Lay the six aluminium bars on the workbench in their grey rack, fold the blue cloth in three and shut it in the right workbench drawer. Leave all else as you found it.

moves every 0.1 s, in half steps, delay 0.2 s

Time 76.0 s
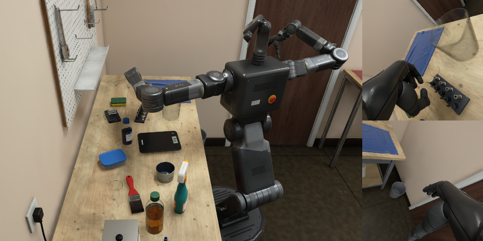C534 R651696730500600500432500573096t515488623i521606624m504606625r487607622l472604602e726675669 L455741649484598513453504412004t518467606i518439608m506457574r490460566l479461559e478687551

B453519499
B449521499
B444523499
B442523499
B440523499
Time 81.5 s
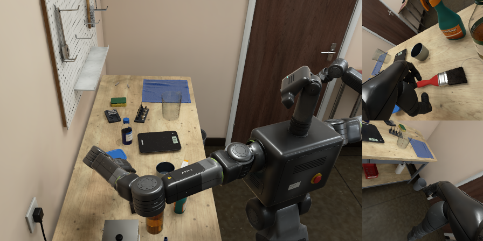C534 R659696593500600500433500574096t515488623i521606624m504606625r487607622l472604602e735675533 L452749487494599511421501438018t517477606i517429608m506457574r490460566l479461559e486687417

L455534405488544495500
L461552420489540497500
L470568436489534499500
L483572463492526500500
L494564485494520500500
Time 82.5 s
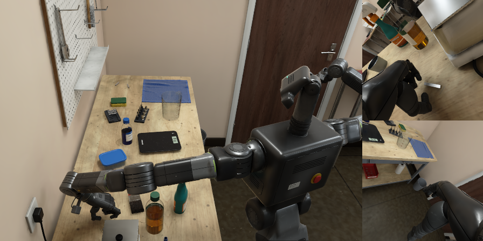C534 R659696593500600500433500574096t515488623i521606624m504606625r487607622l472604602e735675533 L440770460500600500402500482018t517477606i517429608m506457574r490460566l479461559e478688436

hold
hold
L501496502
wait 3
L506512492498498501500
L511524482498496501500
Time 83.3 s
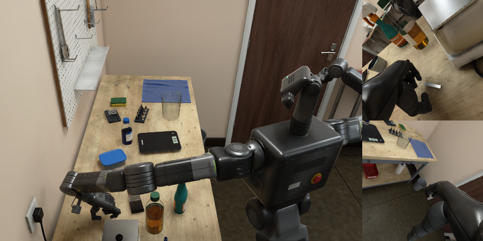C534 R659696593500600500433500574096t515488623i521606624m504606625r487607622l472604602e735675533 L440770460500600500402500482018t517477606i517429608m506457574r490460566l479461559e478688436

L511526480
L507520489
L503518497
L501516502
L500510500
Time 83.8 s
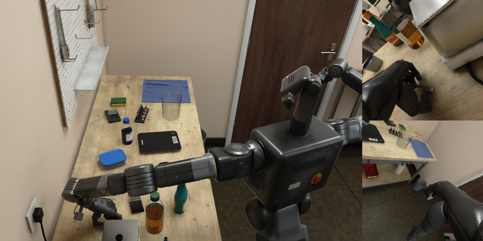C534 R659696593500600500433500574096t515488623i521606624m504606625r487607622l472604602e735675533 L442776456500600500402500480018t517477606i517429608m506457574r490460566l479461559e478689435

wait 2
L501498502
hold
Lt501495500i501505500
L501502502
Lt500496500i500505500
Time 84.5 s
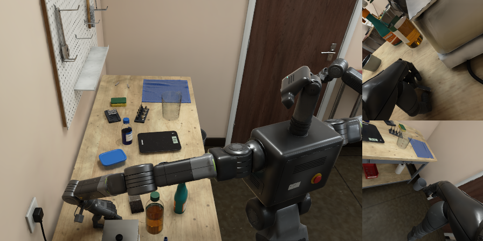C534 R659696593500600500433500574096t515488623i521606624m504606625r487607622l472604602e735675533 L442777456500600500402500480018t517476606i517430608m506457574r490460566l479461559e478690436

Lt500498500i501505500
hold
Lt500498500i501505500
Lt500497500i500505500
Lt500497500i500505500
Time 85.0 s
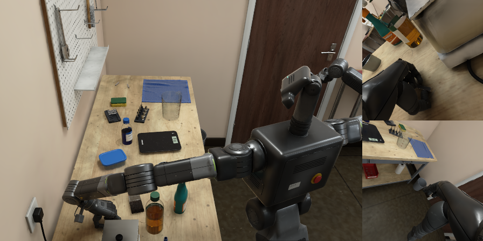C534 R660696593500600500433500574096t515488623i521606624m504606625r487607622l472604602e735675533 L442778456500600500402500480009t518471607i518437608m506457574r490460566l479461559e478690437

Lt500497500i500505501
Lt500497500i500505500
Lt500497500i501505500
Lt500496500i501505500
Lt500500499i500501499
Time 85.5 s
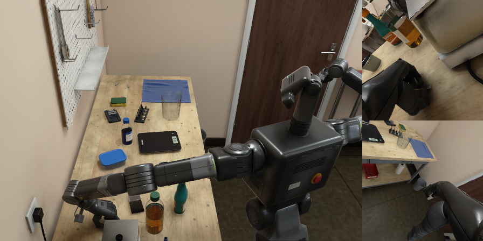C534 R660696593500600500433500574096t515488623i521606624m504606625r487607622l472604602e735675533 L442777456500600500402500480002t518467607i518444608m506457574r490460566l479461559e478690437

Lt500498498i500503498m500500497r500500498l500500498
Lr500500497
Lt501496498i501504498m500500497r500500497l501500497
Lm500500497r500500497
L501500502502500499500m500500497r500500497l501499498
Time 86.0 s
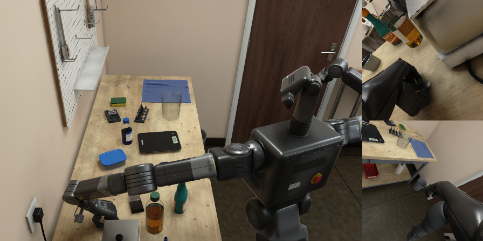C534 R659696593500600500433500574096t515488623i521606624m504606625r487607622l472604602e735675533 L442778456500600500402500480000t517466606i519446608m506457572r490460564l478461558e478690437

Lm500500497r500500497l500500498
L501500502500500500500m500500497r500500497l500500498
L501492502
L501478504m500500497r500499498l500499498
L508464512
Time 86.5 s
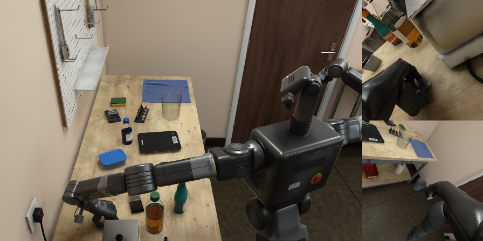C534 R659696593500600500433500574096t515488623i521606624m504606625r487607622l472604602e735675533 L442778456500600500402500480000t518465606i519446607m506457568r490460560l479460554e478690437

L518452526500496500500
L535448546498486499500m500499499r500498499
L549452567494468495500
L558454583494454493500
L559456587496450493500
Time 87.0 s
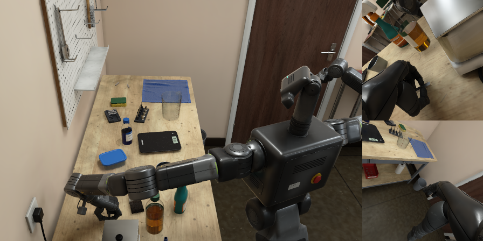C534 R659696593500600500433500574096t515488623i521606624m504606625r487607622l472604602e735675533 L445769461500600500403500476000t518465606i519446608m506456565r490459558l478459552e480687429

L562456588496448493500
L562456588496448493500
L561458586496448493500
L559460580496450493500
L550464571496456493500
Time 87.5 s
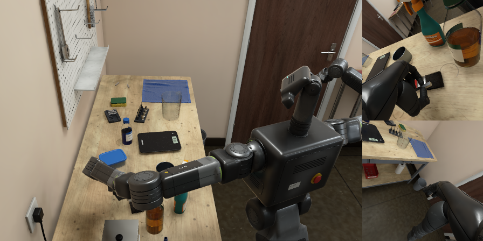C534 R659696593500600500433500574096t515488623i521606624m504606625r487607622l472604602e735675533 L460758481506600496421502439000t518465606i519446608m506456564r490458557l478459552e484685420

L541470559496464495500
L527480540499476496500
L515490521499488496500
L504498507499496498500
hold
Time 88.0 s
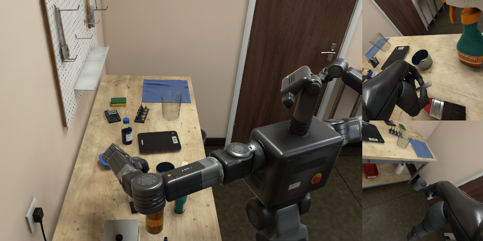C534 R660696593500600500433500574096t515488623i521606624m504606625r487607622l472604602e735675533 L472750497512599496446503416000t518465606i519446608m506456564r490458557l478459552e486684417

hold
hold
hold
L498500501
hold
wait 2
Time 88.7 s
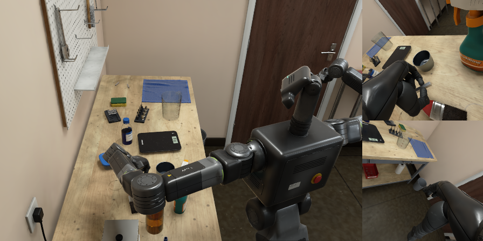C534 R660696593500600500433500574096t515488623i521606624m504606625r487607622l472604602e735675533 L472750498513599496447503415000t518465606i519446608m506456564r490458557l478459552e486684417

B501500500
B504498500
B510496500
B516494500
L500500508 B521492500
B526490500
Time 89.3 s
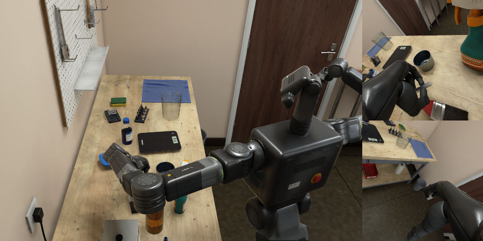C534 R659695594500600501433500574096t515488623i521606624m504606625r487607622l472604602e735675535 L472750499513599496447504415000t518465606i519446608m506456564r490458557l478459552e486684419

B530489500
B535487500
B539485500
B543483500
B547482500
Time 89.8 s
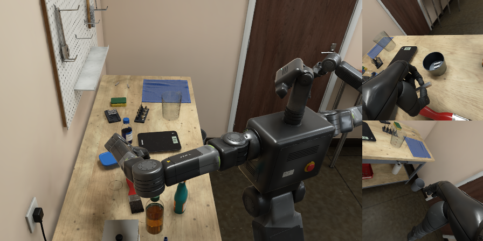C534 R658696611500600500433500574096t515488623i521606624m504606625r487607622l472604602e733675552 L471750516513599496447503415000t518465606i519446608m506456564r490458557l478459552e485684435

B551480500
B554479500
B557478500
B561477500
B563476501
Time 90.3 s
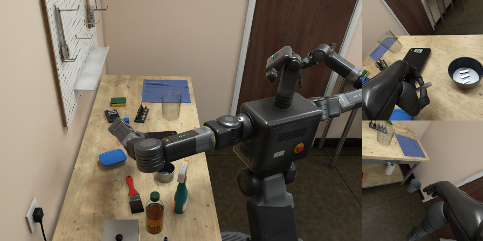C534 R656696643500600500433500574096t515488623i521606624m504606625r487607622l472604602e731675587 L469750548513599496447503415000t518465606i519446608m506456564r490458557l478459552e482684470

B565476501
B565475500
B567474500
B568474500
B567475500
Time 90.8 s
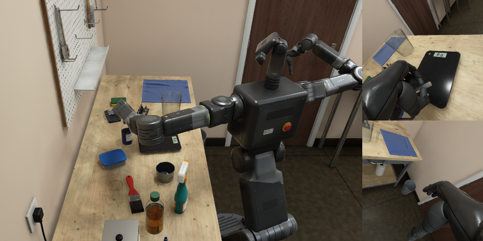C534 R653696678500600500433500574096t515488623i521606624m504606625r487607622l472604602e729675617 L466750582513599496447503415000t518465606i519446608m506456564r490458557l478459552e480684500

B567474500
B568474500
B567474500
B565475500
B564476500
